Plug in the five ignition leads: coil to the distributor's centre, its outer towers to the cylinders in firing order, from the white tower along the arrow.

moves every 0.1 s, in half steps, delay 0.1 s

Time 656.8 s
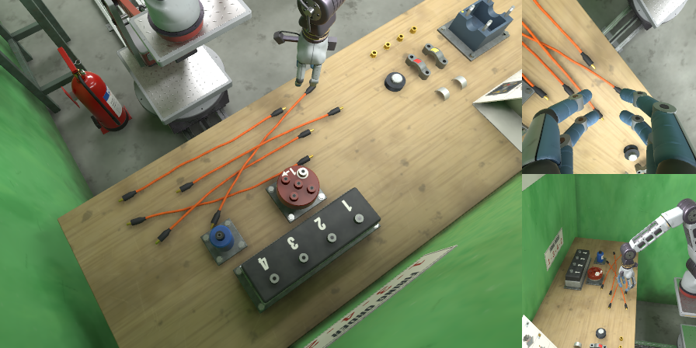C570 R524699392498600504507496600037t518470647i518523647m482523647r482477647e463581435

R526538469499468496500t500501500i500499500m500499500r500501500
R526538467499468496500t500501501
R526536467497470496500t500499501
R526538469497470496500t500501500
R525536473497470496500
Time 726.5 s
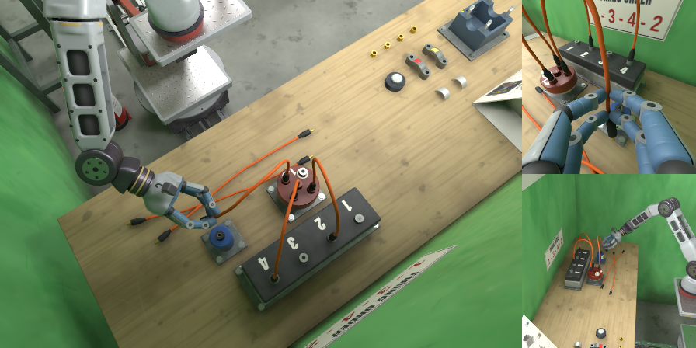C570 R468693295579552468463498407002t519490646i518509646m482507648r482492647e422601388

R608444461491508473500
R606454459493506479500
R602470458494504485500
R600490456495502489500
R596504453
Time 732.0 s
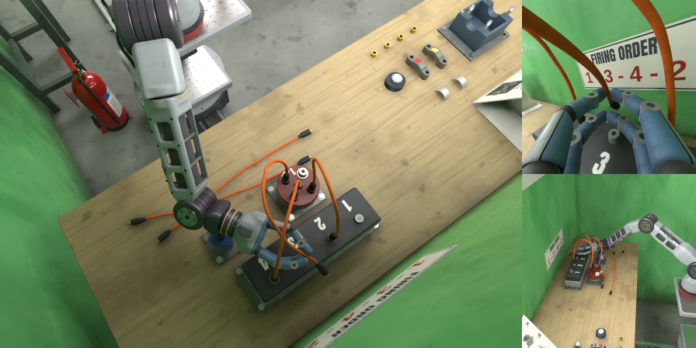C570 R516691274591502459460519410003t520490649i518509647m482502646r482491647e445628369

R491488507494498513500t499521490i500475487m500481489r500524487
R478476513493500523500t499522489i500474486m500480488r500525486
R465468522492500531500i500473485m500479487r500526485
R448460528492500531500t499523488i500471484m500478486r500527484
R436464532495500526500t499524488m500477486r500528484
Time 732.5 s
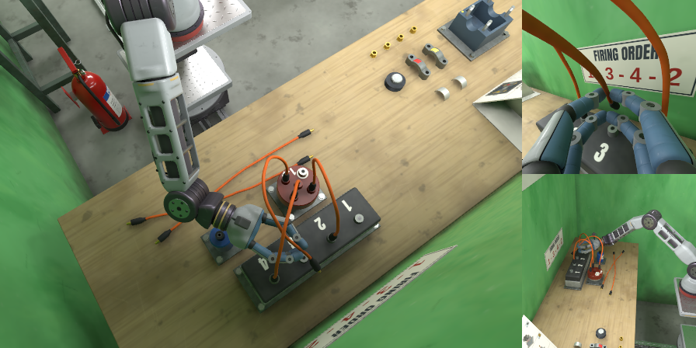C570 R511687277590514460458507409003t520490649i518509647m482501645r482491647e442618374

R429466536500500518500t499525487i500469482m500476485r500530483
R425470537504500513500t499526486i500468481m500475484r500531482
R420482545507500511500t499526485i500467480m500474483r500532480
R415496552508500513500t499527485i500466479m500473482r500533480
R408512559512500516500t499528484i500465478m500472481r500534478
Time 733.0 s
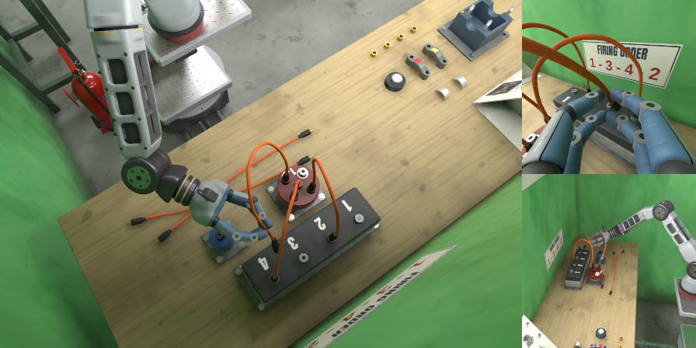C570 R491679287587529459457500410003t520490648i518509647m482501645r482492647e432602386

R401528564514500516500t499529483i500464477m500471480
R397538564514498518500i500463476m500470479r500536477
R398546560516496520500t499530482i500462475m500469478r500537475
R397552550515494522500t499531481i500461474m500468477r500537474
R397560536513490526500t499532481i500460473m500467476r500538473
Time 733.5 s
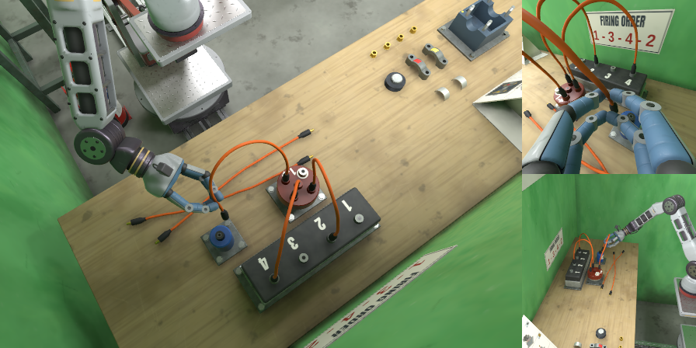C570 R465687303581546464458504410002t520490648i518509647m482501645r482492647e420594395

R403568516508486529500t499532480i500459472m500466475r500539472
R416572498506482531500t499533479i500458470m500465474r500540471
R439568488505484525500t499534478i500457469m500465473r500541470
R460562483502488518500i500457468m500464472r500542469
R479546487501492512500t499535477i500456467m500463471r500543468
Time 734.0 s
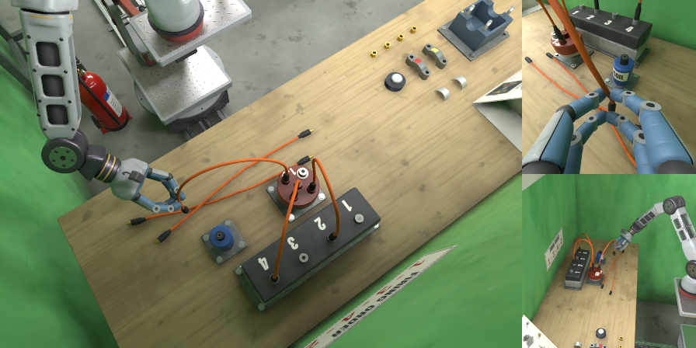C570 R441705307571567478468502405002t520490648i518509647m482501645r482492647e411600390

R495530493m500463470r500543467
R500514500t499530482i500461475m500469478r500537475
Rt499529483i500463476m500470480r500535477
hold
Rm500470479
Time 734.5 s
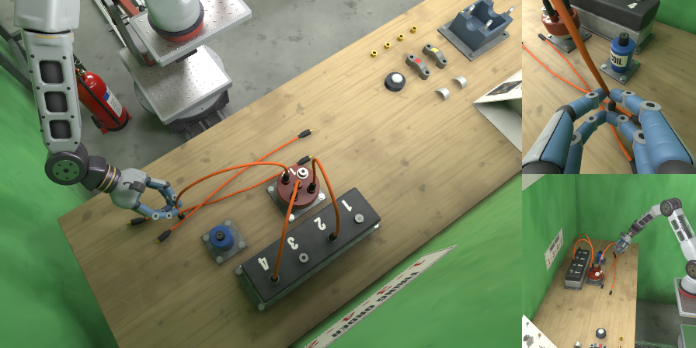C570 R438713306568571480472501404002t520490648i518509647m482501645r482492647e410604386

hold
Rt499524486i500469481m500476484r500530481
Rt499508494i500488493m500496496r500511493
Rt499492498i500508499m500516501r500491499
Rt499489499i500514500m500520502r500486500
Rt499488499i500517500
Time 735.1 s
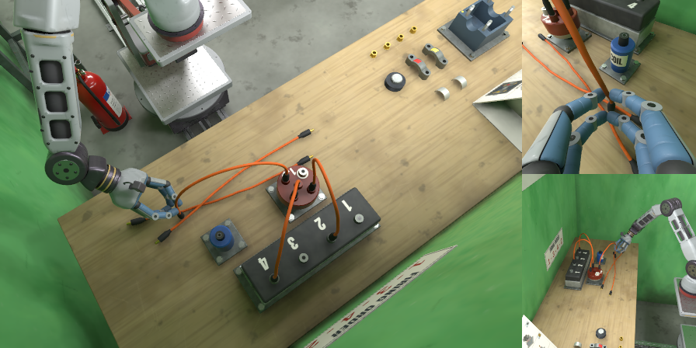C570 R438713306568571480471501404004t519488647i518508646m482504644r482491646e410604386

Rt499493500i500510501
Rt500498500i500503500m500504500r500497500
hold
Rt500501500i500499500
hold
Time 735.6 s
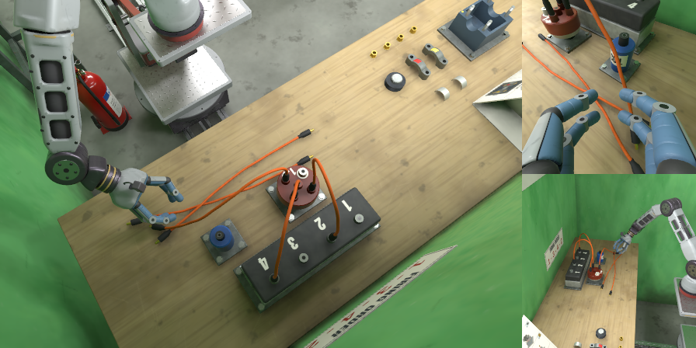C570 R438713306568571480471501404029t518477647i518523646m482521647r482478647e410604386

hold
hold
R499500496497498506500
R493502491496496514500
R486506486495494522500
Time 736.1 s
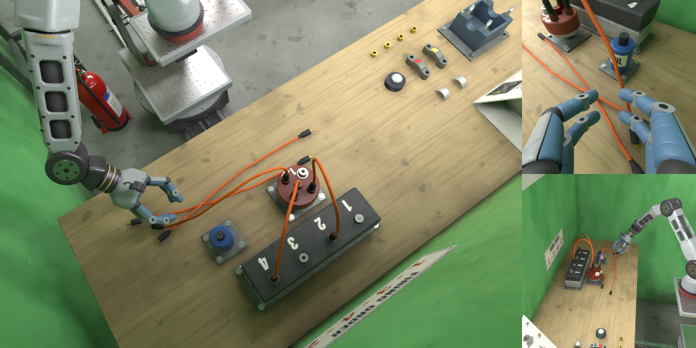C570 R438713305567572480472500404028t518478646i518522646m482522646r482478647e410604386

R480510479493492527500
R479512477492492531500
R481512477492492529500
R486510480493494521500
R490510487496498514500
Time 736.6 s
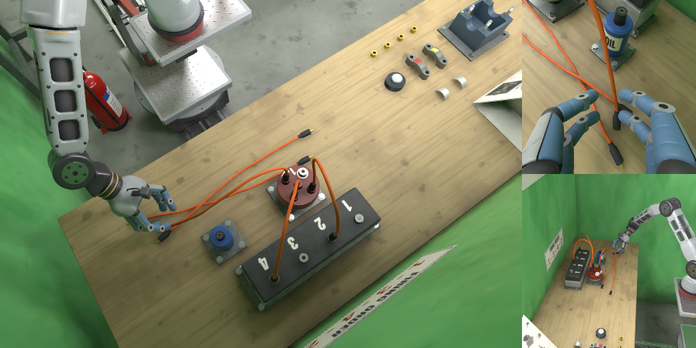C570 R433716300550584479481488403028t518478646i518522646m482522646r482478647e414603386

hold
hold
R500500500500500502500
hold
hold
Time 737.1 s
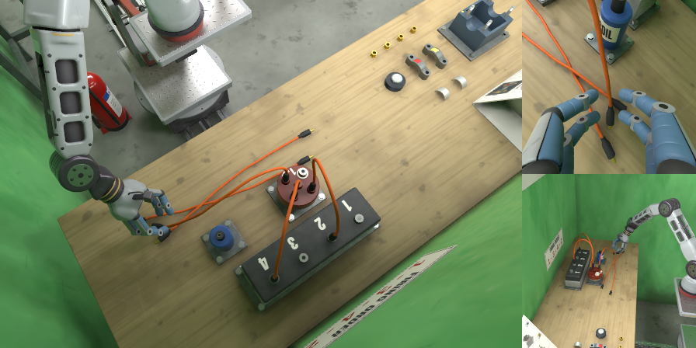C570 R431717298544587478482485403028t518478646i518522646m482522646r482478647e415604385

R504506499500494496500
R509514495499490494500
R511520493499492494500
R513520496500494496500
R511518495
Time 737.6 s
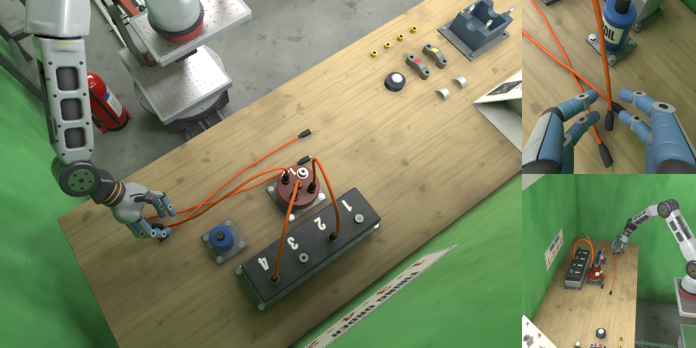C570 R433719298548585480487485402028t518478646i518522646m482522646r482478647e414606383

R508514497
R504508499
hold
hold
R498502498499500492500t500501500i500499500m500499500r500502500
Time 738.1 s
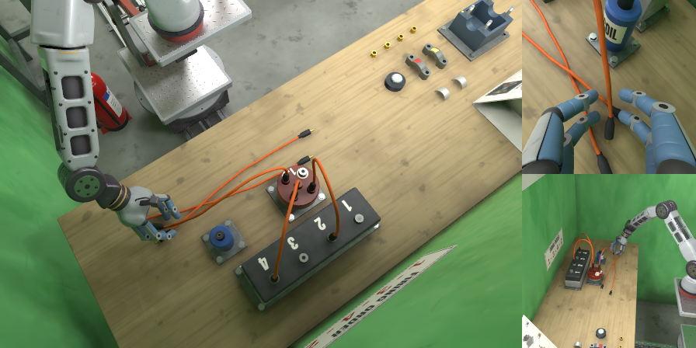C570 R435722297549585481488485402028t518478646i518522646m482522646r482478647e415609381

R496504498498498486500t500505500i500496500m500495500r500505500
R496504498499498488500r500505500
R498500500t500505500i500496500m500495500r500506500
Rt500505500i500496500m500495500r500506500
Rt500504500i500496500m500495500r500506500
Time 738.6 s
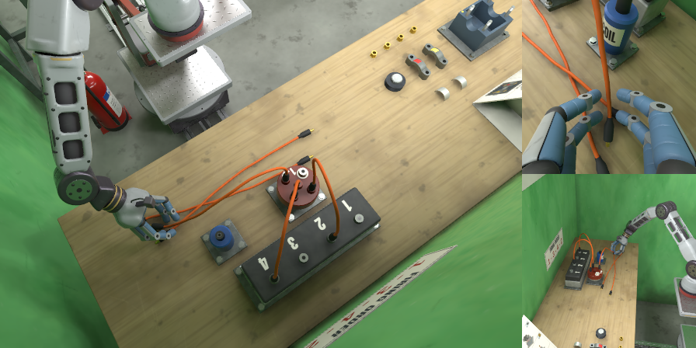C570 R435723297555581481488486402019t518483646i518518646m482517647r482483647e412611380

Rt500505500i500496500m500495500r500506500
Rt500505500i500495500m500495500r500506500
Rm500495500r500506500
Rt500505500i500495500m500495500r500506500
Rt500505500i500495500m500494499r500507499
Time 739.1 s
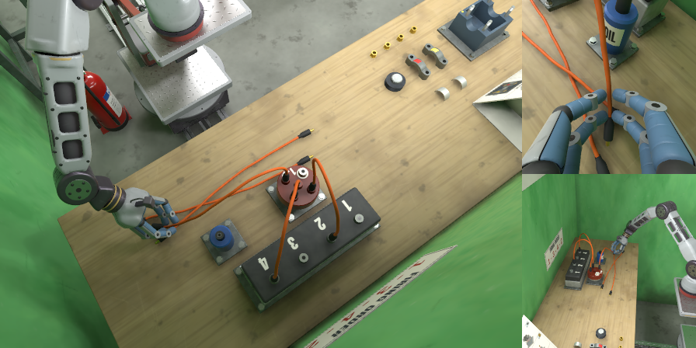C570 R434723297555581481488486402006t518490646i518512646m482511647r482491647e412611380

Rt500505500i500495500m500493499r500508499
Rt500507499i500493499m500492498r500508498
Rt500508499i500492499m500496498r500504498
Rt500513494i500483493m500482492r500519491
Rt500531480i500457471m500456470r500544468
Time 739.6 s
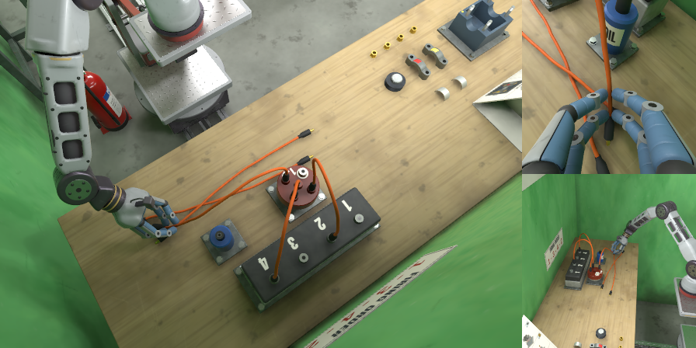C570 R434723297555581481488486402004t518492649i518512648m482511649r482492649e412611380

Rt500545462i500443443m500442443r500557440
Rt500548455i500441433m500441432r500558429
Rm500441433
Rt500547456i500441434r500558430
Rt500544463i500444444m500443443r500556440
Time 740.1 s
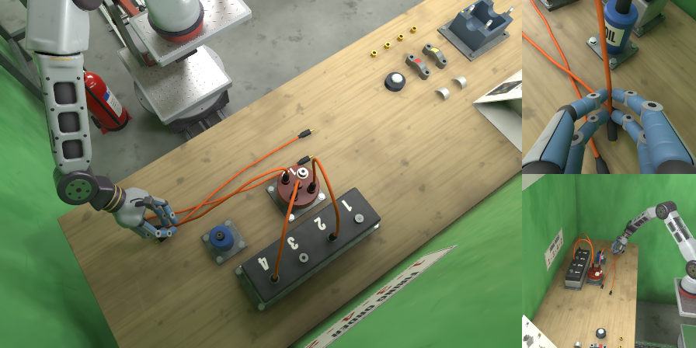C570 R434723297555581481488486402003t518492647i518511647m482510648r482494648e412611380

Rt500541470i500448455m500446453r500553450
Rt500537476i500453464m500451462r500548460
Rt500532482i500459473m500457471r500543469
Rt500529484i500463477m500461475r500539473
Rt500529484
